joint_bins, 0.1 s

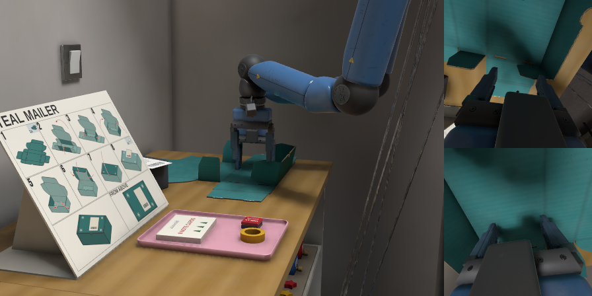R joints -8 2 90 0 -92 -82, 441 -161 15, 0 0 -100, 100 0 0, 86. L joints -33 8 95 0 -103 -56, 413 -6 83, -1 0 -100, -100 -1 1, 80. Torso joints 782. Camera 83 1412 401, 27 -94 -20, -96 -28 0

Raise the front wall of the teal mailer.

128 128 128 128 128 128 241 118 121 137 127 127 138 217 128
